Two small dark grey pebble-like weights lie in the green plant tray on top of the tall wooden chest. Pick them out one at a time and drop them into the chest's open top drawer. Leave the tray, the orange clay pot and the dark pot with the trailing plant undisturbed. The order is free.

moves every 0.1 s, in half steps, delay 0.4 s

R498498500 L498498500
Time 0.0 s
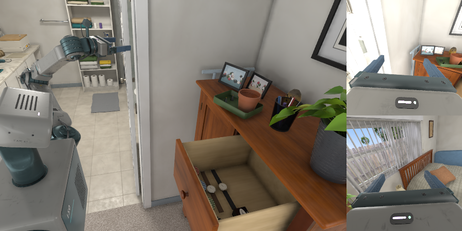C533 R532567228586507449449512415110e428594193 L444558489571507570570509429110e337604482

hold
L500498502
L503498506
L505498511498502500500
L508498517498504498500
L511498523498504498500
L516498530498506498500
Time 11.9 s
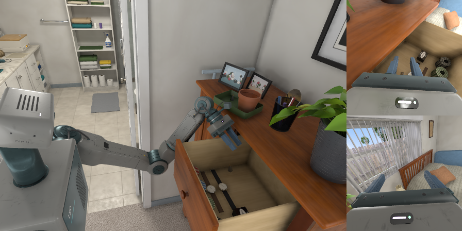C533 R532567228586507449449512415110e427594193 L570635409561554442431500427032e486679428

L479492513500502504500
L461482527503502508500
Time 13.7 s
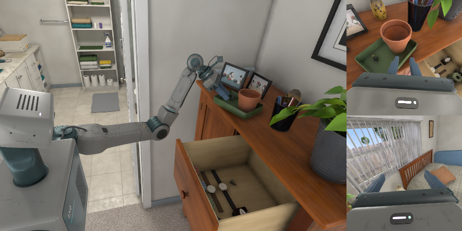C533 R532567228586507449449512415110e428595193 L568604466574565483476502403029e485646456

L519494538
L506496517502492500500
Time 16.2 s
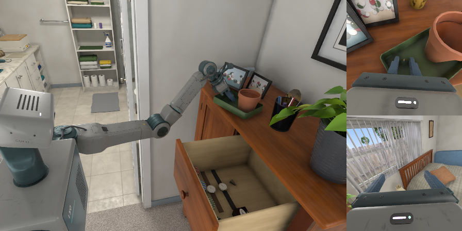C533 R532567228586507449449512415110e428595193 L582619485571570503500504400017e486645455

L498482500
L496464500
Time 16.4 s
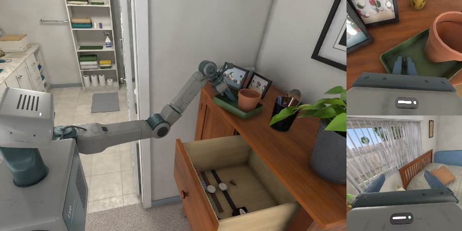C533 R532567228586507449449512415110e428595193 L582619485571570503500504400012e486645455

L496446500
L494434501
L494430501
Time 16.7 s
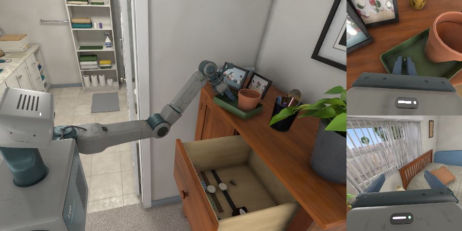C533 R532567228586507449449512415110e428595193 L582619485571570503500504400012e486644455

L496444500
L496464500
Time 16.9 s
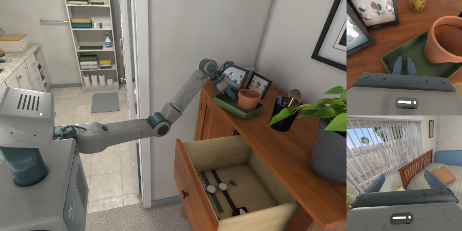C533 R532567228586507449449512415110e428595193 L582616485571570503500504400012e486643455

hold
hold
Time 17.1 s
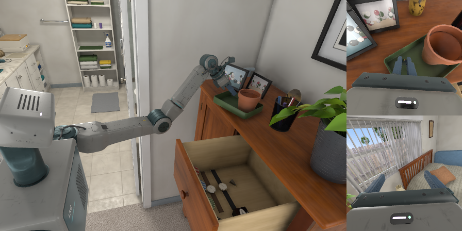C533 R532567228586507449449512415110e428595193 L582609485571570503500504400012e487636455

hold
hold
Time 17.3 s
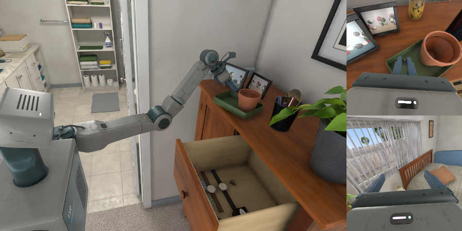C533 R532567227586507449449512415110e428595193 L582606485571570503500504400012e487633454

L476494483500508498500
L455490459499516494500
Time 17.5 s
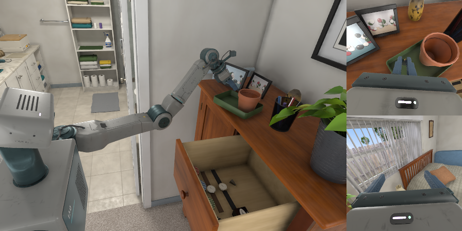C533 R532567227586507449449512415110e428595193 L582605485571570503500504400012e488632454

L435490429497526490500
L429492408497534488500
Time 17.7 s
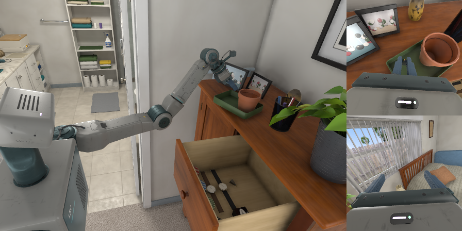C533 R532567228586507449449512415110e428595193 L582605485571570503500504400012e488632454

L434500387497542488500
L445510372497546488500
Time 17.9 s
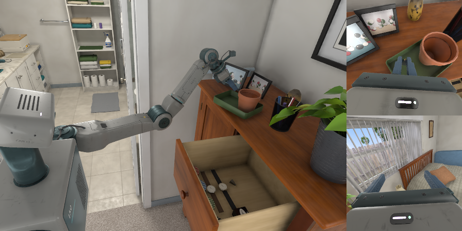C533 R532567228586507449449512415110e428595193 L579605482572570500497504400012e487635455

L457524362497548490500
L465538359495548493500
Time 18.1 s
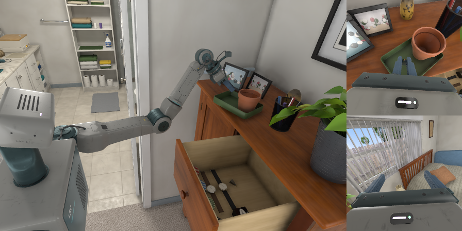C533 R532567228586507449449512415110e428595193 L575604477574567495491503400012e487638455

L472554362495546495500
L476564368496544496500
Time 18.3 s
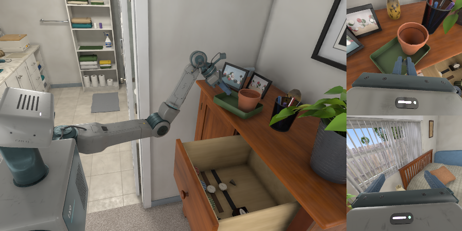C533 R532567228586507449449512415110e428595193 L569604468575565486479504402012e486644456

L481572373496542498500
L485576377496540500500
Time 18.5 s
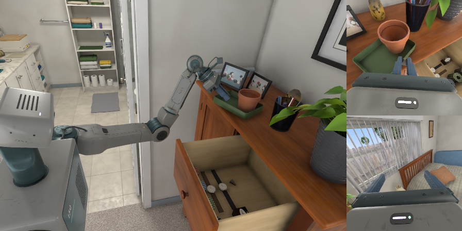C533 R532567228586507449449512415110e428594193 L565607453574562473462504407012e486653453

L494580384496534500500
L505580393496530502500
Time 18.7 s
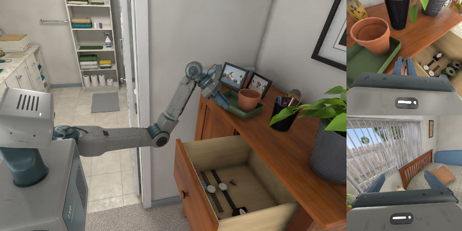C533 R532567227586507449449512415110e428594193 L564611444571561465454503411012e486656451

L518570413496520500500
L526558432496514500500
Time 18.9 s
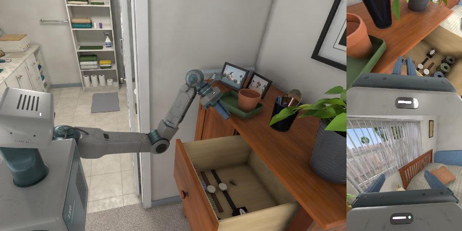C533 R532567228586507449449512415110e428594193 L562619430565560454441502419012e486666444

L527542455
L523526471498502498520
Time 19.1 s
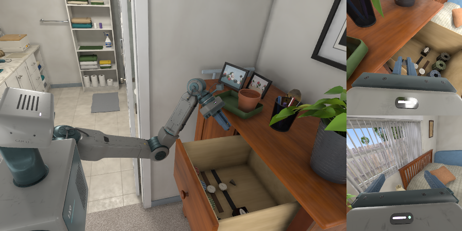C533 R532567228586507449449512415110e428594193 L563627421561560448434502425012e486672438

L512512486
hold
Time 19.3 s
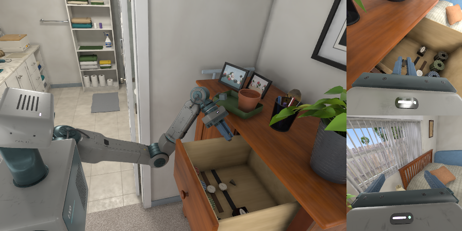C533 R532567227586507449449512415110e428594193 L565632414558559444430500429012e486676432

hold
hold
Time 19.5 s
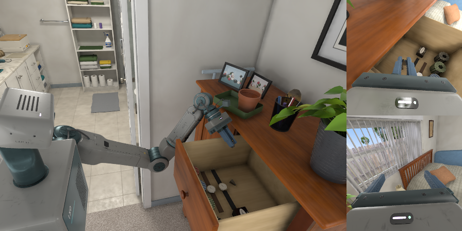C533 R532567227586507449449512415110e428594193 L567635411557559443429500430012e487677430

hold
hold
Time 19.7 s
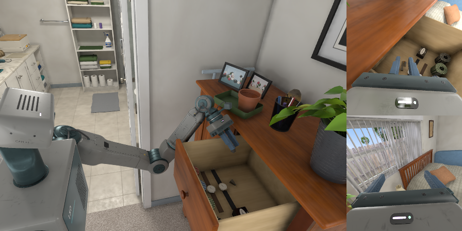C533 R532567227586507449449512415110e427594193 L569636410557559443429500429032e487678428

L478484501498506500500
L462466500496512500500
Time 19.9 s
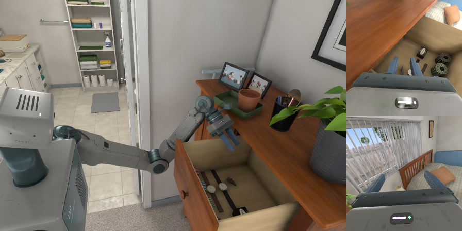C533 R532567228586507449449512415110e427594193 L569636410557559443429500429032e487678428

L459438507496512498500
L469414514496508496500
L486394522497502494500
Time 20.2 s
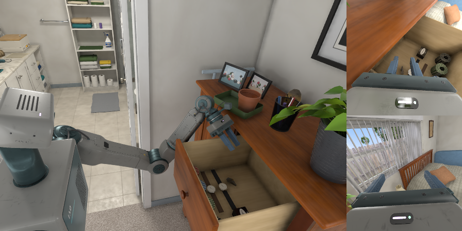C533 R532567227586507449449512415110e428594193 L569636410557559443429500429032e487678428

L499386524497496494540
L505392526498494496540
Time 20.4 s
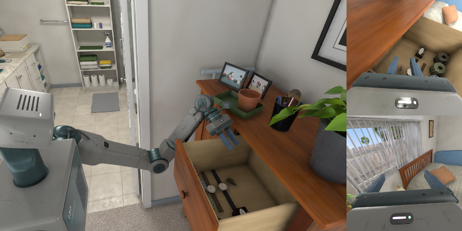C533 R532567227586507449449512415110e428594193 L566634409556558441427500431032e487677429

L507406525496492496540
L507424521496494496540
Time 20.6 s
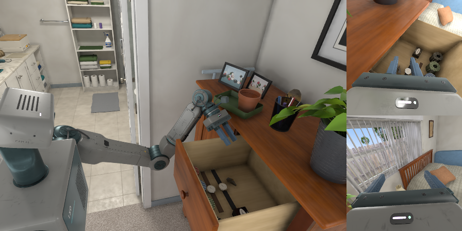C533 R532567228586507449449512415110e427594193 L563626411554557438425499434032e489670433

L504442518498494496540
L499464510498496498537
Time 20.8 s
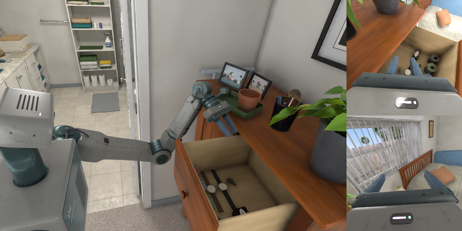C533 R532567228586507449449512415110e428595193 L563616413556555438426500433032e491663435

hold
L498494502
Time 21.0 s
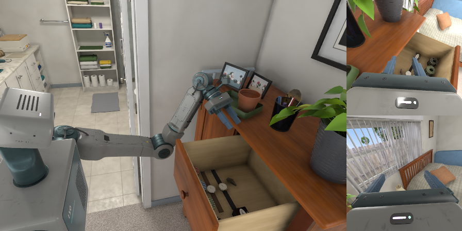C533 R532567227586507449449512415110e428595193 L564610414557555439427500432055e492659436

hold
hold
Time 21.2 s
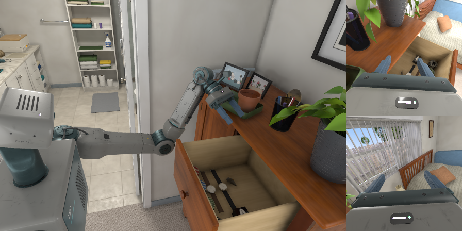C533 R532567227586507449449512415110e428594193 L565604416559553439428500431072e492655437

hold
hold
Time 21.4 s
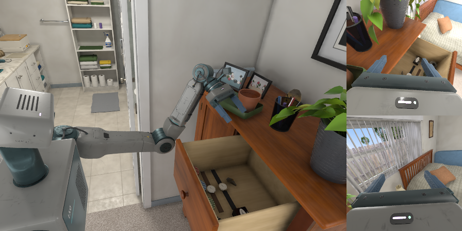C533 R532567228586507449449512415110e428594193 L565603416559553440429500430110e493653438

hold
hold
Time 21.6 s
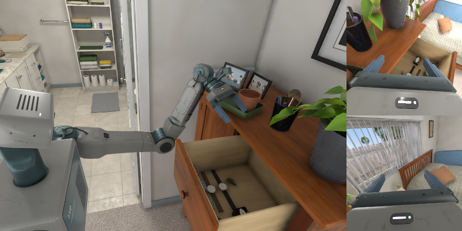C533 R532567227586507449449512415110e428594193 L565603416559553440429500430110e493653438

hold
hold
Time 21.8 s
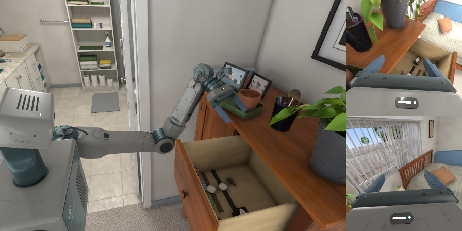C533 R532567227586507449449512415110e428594193 L565603416559553440429500430110e493653438

hold
hold
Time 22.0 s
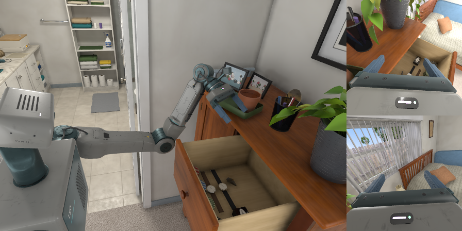C533 R532567228586507449449512415110e428594193 L565602416559553440429500430110e493653438

hold
hold
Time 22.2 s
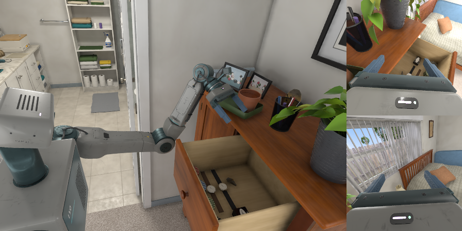C533 R532567228586507449449512415110e428594193 L565602416559553440429500430110e493653438

hold
hold
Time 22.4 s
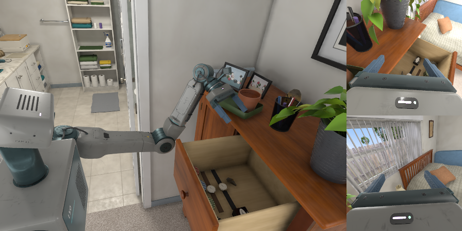C533 R532567227586507449449512415110e428594193 L565603416559553440429500430110e493653438

done
